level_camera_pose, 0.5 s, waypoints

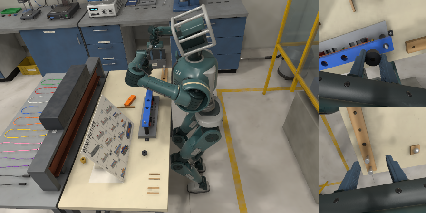R -100 883 1503, 1 100 0, -100 1 6, 54. L -170 910 1242, 0 100 0, 56 0 83, 29. Base. Camera 1099, -6 67 74, 100 9 0
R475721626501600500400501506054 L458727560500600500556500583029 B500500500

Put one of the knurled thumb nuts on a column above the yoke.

R475721625500600500400500507054 L458727560500600500556500583000 B483463499
